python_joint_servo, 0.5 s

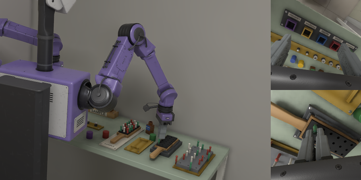R joints 149 5 -32 120 34 -38 18, 380 -436 82, 0 0 -100, 86 51 0, 9. L joints 144 44 61 130 99 92 -127, 338 121 232, 0 0 -100, -13 99 0, 94. Torso joints 768. Base. Camera -1308 -760 847, 92 26 -31, 30 -95 10
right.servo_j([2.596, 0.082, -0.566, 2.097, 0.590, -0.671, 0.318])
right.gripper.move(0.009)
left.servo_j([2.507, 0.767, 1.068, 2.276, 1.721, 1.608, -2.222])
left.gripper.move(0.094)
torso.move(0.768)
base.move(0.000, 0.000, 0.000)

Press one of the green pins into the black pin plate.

right.servo_j([2.554, 0.115, -0.551, 2.082, 0.586, -0.624, 0.295])
right.gripper.move(0.000)
left.servo_j([2.504, 0.761, 1.069, 2.270, 1.722, 1.608, -2.222])
